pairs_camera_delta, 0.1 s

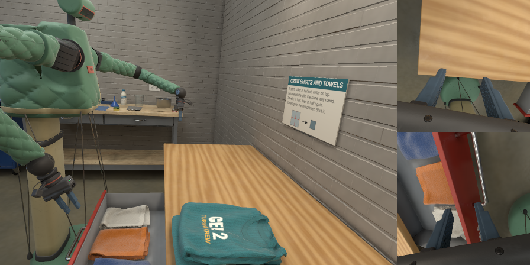R -499 297 942, 41 87 28, -90 43 0, 34. L -145 -99 1850, -3 100 -1, 15 -1 -99, 55. Base. Camera 1387, 7 -97 -24

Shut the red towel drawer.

R: position x=-15 y=+25 z=-12 rotation rx=+0.7 ry=+0.8 rz=-5.4 | L: position x=+0 y=+1 z=+0 rotation rx=-0.1 ry=+0.0 rz=+0.0 | base forward=+0 left=+0 turn_left=+0.0
